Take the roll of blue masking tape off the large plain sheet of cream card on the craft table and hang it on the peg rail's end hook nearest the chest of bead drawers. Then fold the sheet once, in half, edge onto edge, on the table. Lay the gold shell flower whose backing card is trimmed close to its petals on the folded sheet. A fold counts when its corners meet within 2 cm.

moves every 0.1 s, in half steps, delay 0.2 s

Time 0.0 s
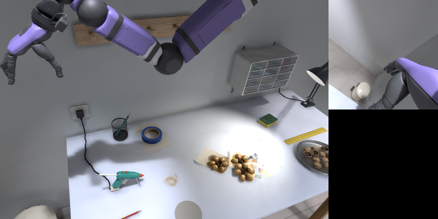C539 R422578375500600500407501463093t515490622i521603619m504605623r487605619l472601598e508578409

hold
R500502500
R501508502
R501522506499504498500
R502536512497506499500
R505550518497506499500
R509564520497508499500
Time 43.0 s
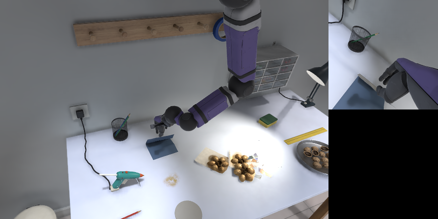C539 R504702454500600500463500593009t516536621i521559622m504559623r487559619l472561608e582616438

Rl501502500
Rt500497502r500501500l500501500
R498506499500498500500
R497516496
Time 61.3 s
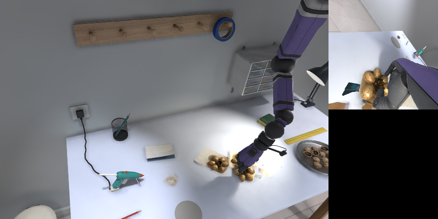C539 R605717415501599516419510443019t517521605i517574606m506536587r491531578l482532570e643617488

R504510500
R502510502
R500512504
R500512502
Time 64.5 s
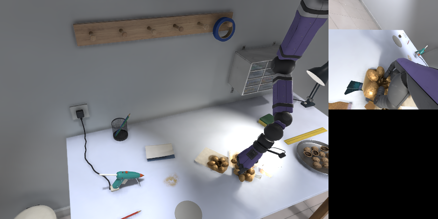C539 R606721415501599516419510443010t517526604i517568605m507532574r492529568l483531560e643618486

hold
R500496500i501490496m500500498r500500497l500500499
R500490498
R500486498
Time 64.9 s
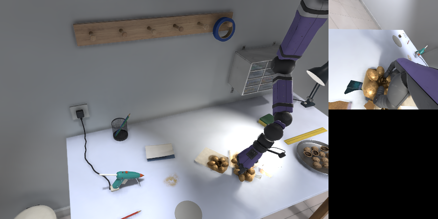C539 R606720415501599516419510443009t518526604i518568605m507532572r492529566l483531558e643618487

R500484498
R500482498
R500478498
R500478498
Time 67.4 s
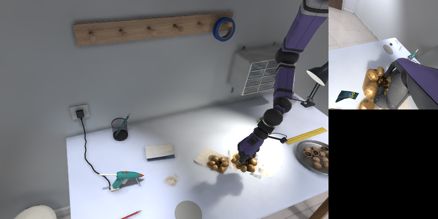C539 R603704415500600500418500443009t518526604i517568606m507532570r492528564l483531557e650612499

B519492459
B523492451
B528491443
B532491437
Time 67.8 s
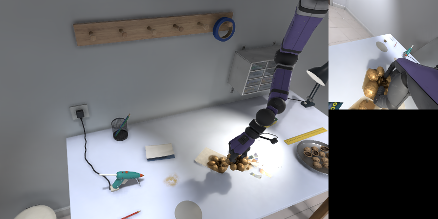C539 R591704416500600500413500452009t518526604i517568606m507532570r492528564l483531557e648612495

B536492431
B539493427
B541495423
B543497421
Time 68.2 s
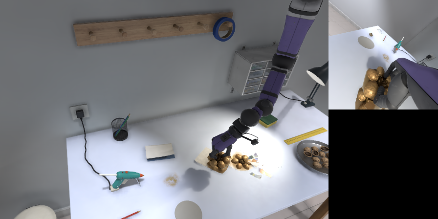C539 R570704420500600500405500470009t518526604i517568606m507532570r492528564l483531557e642612487

B544499420
B545502420
B544505420
B542508422
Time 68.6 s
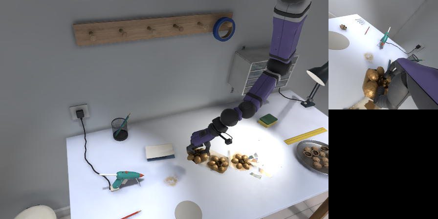C539 R546704425500600500400500493009t518526604i517568606m507532570r492528564l483531557e632612474

B539510426
B535511431
B531511436
B527511443
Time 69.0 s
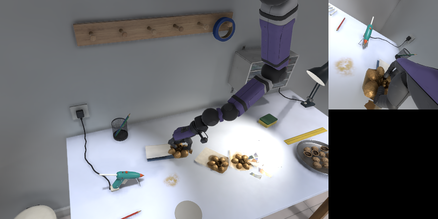C539 R526704432500600500401500517009t518526604i517568606m507532570r492528564l483531557e621612459

Rt499509497i502489495 B523511450
B519511458
B515509466
B511506475
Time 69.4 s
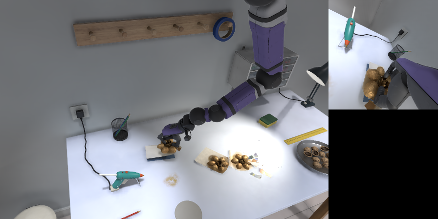C539 R515704437500600500406500533009t517526604i517568606m507532570r492528564l483531557e611612448

B506504484
hold
hold
hold
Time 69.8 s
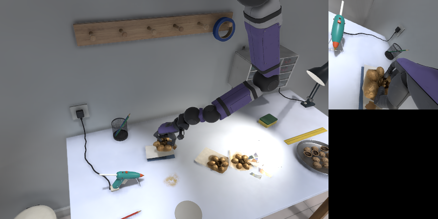C539 R511704439500600500408500539009t517526604i517568606m507532570r492528564l483531557e607612443

hold
hold
R499502502500496500500
R498506504500492500500
R497512505500488500500
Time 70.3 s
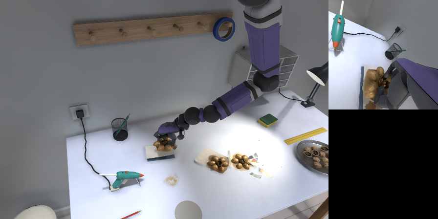C539 R511704439500600500408500539009t517526604i517568606m507532570r492528564l483531557e607612443

R496516509500482500500
R495518511500480500500
R495520511500478500500
R495520511500478500500
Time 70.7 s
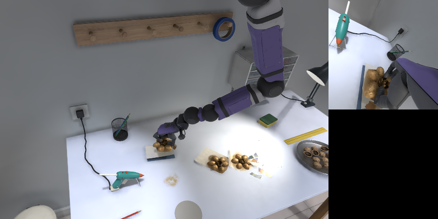C539 R510707440501600500405501530009t517526604i517568606m507532570r492528564l483531557e608613431

R497522510499480502500
R497526510501486503500
R497530505500492500500
R499530502
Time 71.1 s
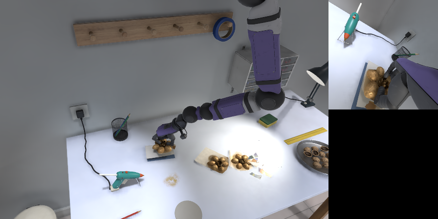C539 R509712442500600500401500513009t517526604i517568606m507532570r492528564l483531557e598615413

R500524500
R503516499
R499508502
hold
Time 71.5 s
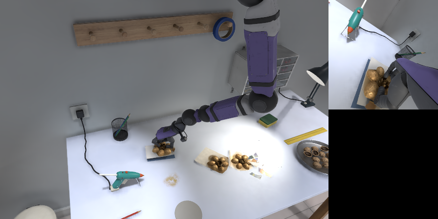C539 R509717442500600500401500511009t517526604i517568606m507532570r492528564l483531557e595616414

hold
hold
R500502500
R500506500
R500510500
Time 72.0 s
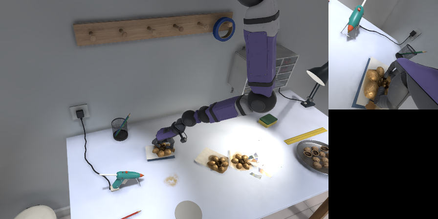C539 R509719443500600500401500511009t517526604i517568606m507532570r492528564l483531557e594616414

R500512500
R500510500
R498508499
R500510500
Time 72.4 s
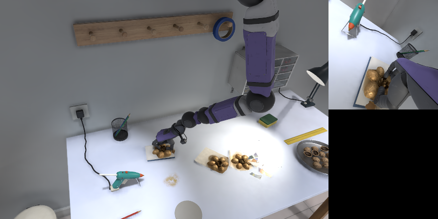C539 R509721443500600500401500511009t517526604i517568606m507532570r492528564l483531557e593617415

R500510500500498500500
R500500500500500500500
hold
hold
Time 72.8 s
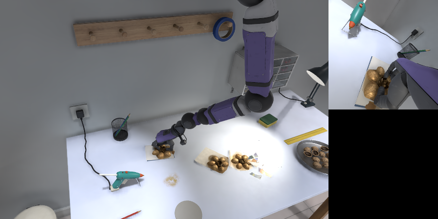C539 R509722443500600500401500511010t517526605i517568605m507532570r492528564l483531557e592617416

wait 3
Rt501509496i502490496
R502500501t501504498i501495498r500500499
Rt500499500i500501500r500500501
R500498500t499498500i499502500r499500500
R500498500t499497500i499503500r500500499
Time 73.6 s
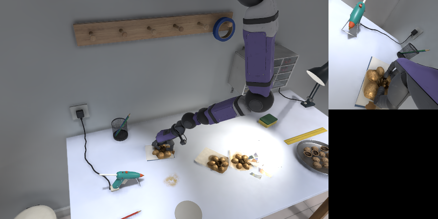C539 R509722443500600500401500511010t517526604i518568605m507532570r493528564l483531557e593617415

Rt499496501i499504500r500500499
Rt499495501i499506500m500501505r500500503l500500502
R500498500t500497501m500502509l500500505
R500492500m500502509r499502509l500501510
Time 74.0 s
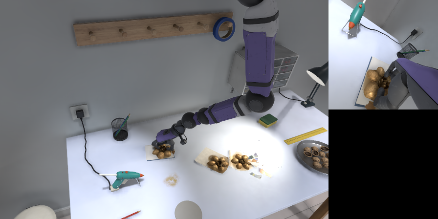C539 R509721443500600500401500511014t516523605i517571605m507532570r493528564l483531557e593617415

R500484500m500503509r499501506l500501506
R500478500m500502507l500501504
R500466500m500501506r500501503l500501502
R500452500m500501504r500501503l500501502
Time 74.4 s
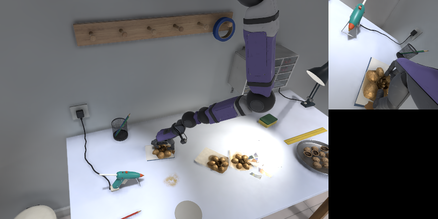C539 R509720443500600500401500511021t516520606i516576605m507535580r492529573l483531564e594616415

R500436500r500501503l500501502
R500426500r500501503l500501505
R501424498
R500432500l500500502
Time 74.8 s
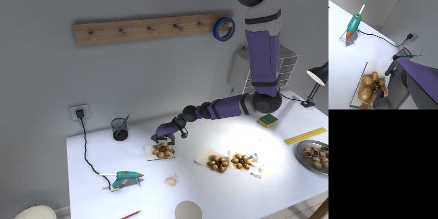C539 R509709443500600500401500511021t516520606i516576605m507536586r492530576l482532566e598614411

R500454500l500500501
R500474500l500500501
R500490500
hold
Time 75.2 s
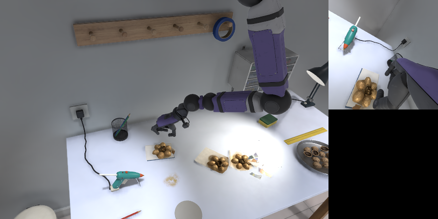C539 R509695443500600500401500511021t516520606i516576605m507536586r492531578l482532570e603612407

hold
R500500500
R500498500t499496501i499504501
R501494498t499489509i499512512
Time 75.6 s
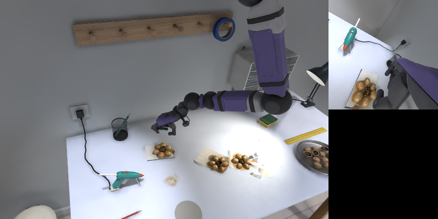C539 R509694443500600500401500511021t516520606i516576605m507536586r492531578l482532570e603611406

R502490496t499483515i499518516
R504476493t500476514i500520511
R503462490t498481507i501513502
R504454487t502489502i500509498
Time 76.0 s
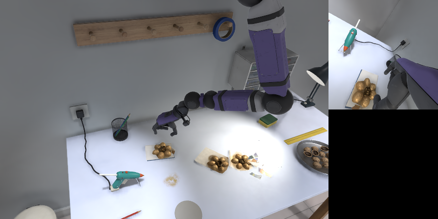C539 R509692442500600500401500511043t516507618i515592620m507536586r492531578l482532570e604611406

R507452486t502495500
R506452487
R505458489t498498500i500501500
R502472492t498499500
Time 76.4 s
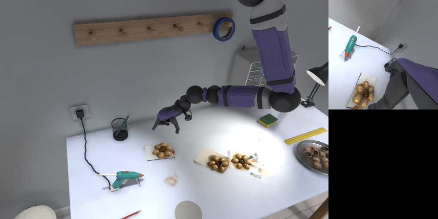C539 R511682439500600500401500511064t517491622i515603619m507536586r492531578l482532570e609608407

R501484494
hold
hold
hold
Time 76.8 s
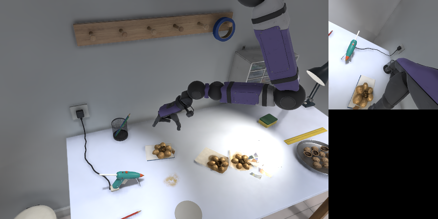C539 R511676438500600500401500511065t515490622i515603619m507536586r492531578l482532570e613607408

hold
hold
hold
hold
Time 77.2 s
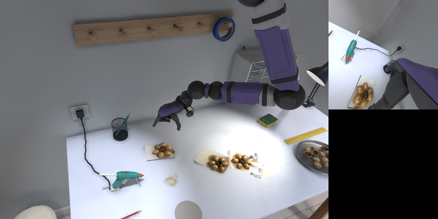C539 R511676438500600500401500511065t515490622i515603619m507536586r492531578l482532570e613607408

hold
hold
hold
hold
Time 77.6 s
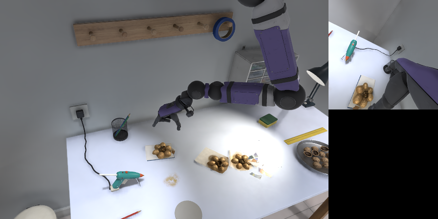C539 R511676438500600500401500511065t515490622i515603619m507536586r492531578l482532570e613607408

done
